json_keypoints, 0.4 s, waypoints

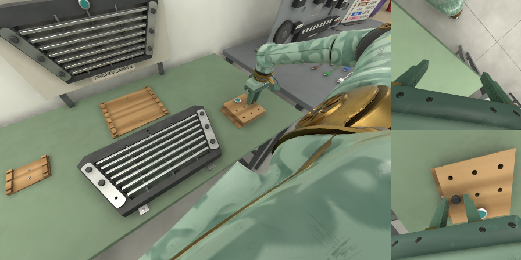R 329 -618 48, 0 0 -100, 17 99 0, 32. L 313 328 131, 1 0 -100, -33 94 0, 110. Base. Head -44 53. Camera 110 -52 545, 44 -42 -80, -69 -72 0
{"right": {"points": [328.6, -617.3, 167.8, 324.4, -643.1, 47.9, 333.2, -592.3, 47.8]}, "left": {"points": [312.2, 328.3, 251.5, 291.5, 389.4, 131.3, 334.3, 267.0, 131.6]}, "base": [0.0, 0.0, 0.000], "head": [-0.760, 0.919]}

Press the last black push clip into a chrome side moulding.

{"right": {"points": [328.8, -616.9, 165.1, 327.5, -627.4, 45.2, 330.9, -607.7, 45.1]}, "left": {"points": [312.2, 328.5, 251.4, 291.4, 389.8, 131.3, 334.3, 267.1, 131.6]}, "base": [-0.1, 0.1, 0.000], "head": [-0.759, 0.919]}
